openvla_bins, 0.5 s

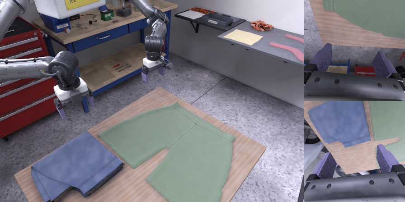R -271 25 753, 0 77 64, 78 -39 48, 94. L 8 -132 1078, 0 77 64, -78 39 -48, 94. Base. Camera 822, 0 -77 -64

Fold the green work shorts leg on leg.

133 119 152 128 176 169 255 149 128 134 128 177 169 255 128 128 128
